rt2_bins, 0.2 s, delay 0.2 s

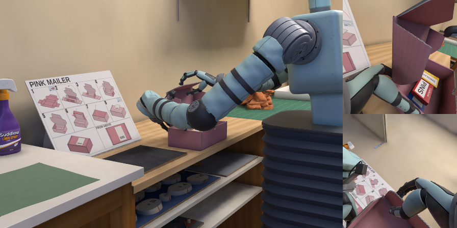R 500 29 974, 79 21 -58, 56 13 82, 30, tips 13 20 104, 18 64 105, 7 62 105. L 517 60 825, -50 -61 -62, -85 49 19, 81, tips 15 11 103, 17 -84 106, 3 -83 105. Base. Camera -341 1462 1196, 52 -83 -19, -85 -53 0

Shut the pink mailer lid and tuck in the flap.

0 130 129 141 116 175 124 64 128 128 128 128 128 128 127 126 128 128 128 128 128 128 128 44 128 128 128 128 128 128 128 128 128 128 128 128
